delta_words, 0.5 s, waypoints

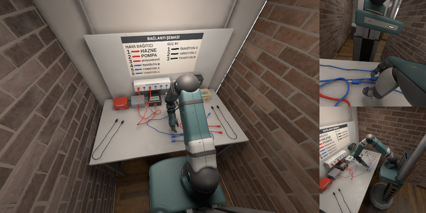R 133 751 404, 41 90 -16, -36 0 -93, 22, tips 15 21 125, 15 73 125, 6 43 74. Base. Head -7 50. Camera 811, 0 77 64, 100 0 0

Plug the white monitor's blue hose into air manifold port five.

R right 6 down 7 near 6 tipnear 1 cw 4 tipright 3 close 5t500503500i500498500m500500500 B500500500
